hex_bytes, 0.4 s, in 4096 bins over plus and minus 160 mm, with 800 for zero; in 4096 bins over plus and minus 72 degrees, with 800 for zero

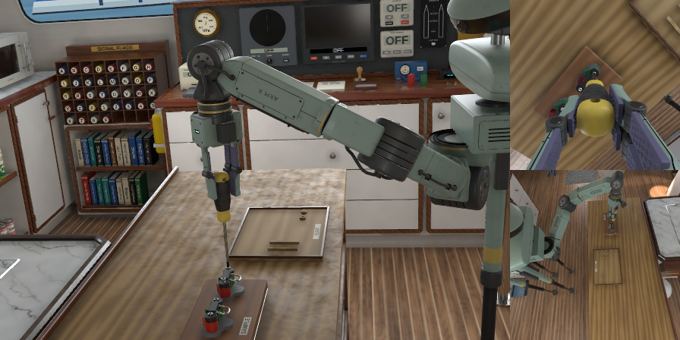R -96 441 1236, 0 100 0, 84 0 54, 31. Base. Camera 685, -2 31 95, 100 7 0

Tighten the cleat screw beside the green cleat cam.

7F07F18027FA805D6AFFF800800800
